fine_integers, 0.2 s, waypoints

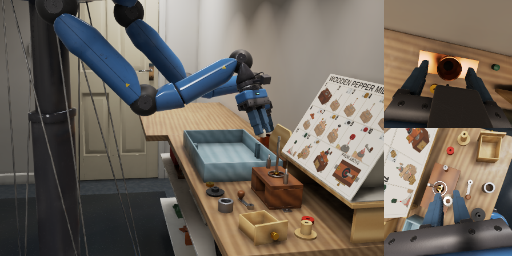R 646 -15 215, 40 -24 -88, -52 -85 0, 22. L 569 615 82, 29 18 -94, 52 -85 0, 76. Base. Camera 837 -1233 505, -31 92 -23, 94 33 2
64642,-1500,21514,28186,-7922,7023,2212,56872,61533,8245,-28931,-8086,-5051,7561,0,0,0

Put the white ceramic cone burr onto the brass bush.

67097,476,22633,28231,-7801,7108,12,56860,61523,8254,-28937,-8086,-5050,7561,-9,-8,1
